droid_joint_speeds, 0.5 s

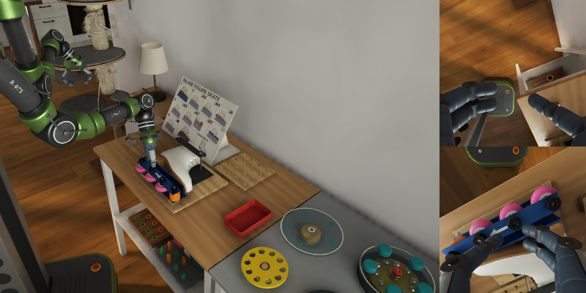R joints -38 18 69 -31 -105 -56, 480 34 148, 5 9 -100, -5 100 8, 27, tips 0 -23 145, 12 22 147, -12 22 146. L joints 82 2 106 41 -101 104, 204 601 249, 0 0 -100, 100 -7 0, 38, tips 0 28 129, 12 -27 131, -12 -27 130. Torso joints 837. Base. Camera 406 -1079 960, 25 79 -56, 96 -28 3

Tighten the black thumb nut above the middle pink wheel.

[-0.03, -0.04, -0.06, -0.09, 0.42, -0.52, 0.79, 0.000, 0.000, 0.000, 0.000, 0.000, 0.000, 0.000, 0.000, 0.000, 0.00, 0.00, 0.00, 0.00, 0.00, 0.00, 0.69, 0.000, 0.000, 0.000, 0.000, 0.000, 0.000, 0.000, 0.000, 0.000, 0.000, 0.000, 0.000, 0.000]
